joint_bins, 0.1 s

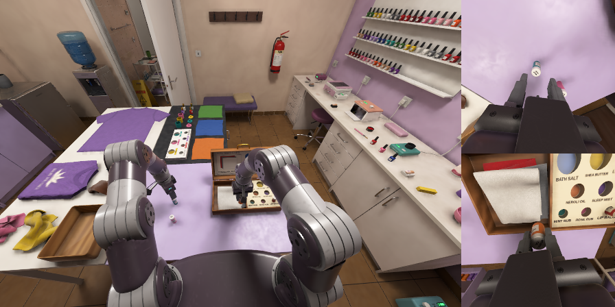R joints -15 18 55 76 1 30 8, 426 -85 931, 0 1 -100, 11 -99 -1, 29. L joints 13 46 16 89 0 29 -64, 479 290 914, -1 0 -100, -78 -63 0, 44. Torso joints 784. Base. Camera 24 -4 1662, 70 -4 -71, -6 -100 0

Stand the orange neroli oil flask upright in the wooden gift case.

135 132 126 124 127 130 125 67 128 128 128 128 128 128 128 119 128 128 128 128
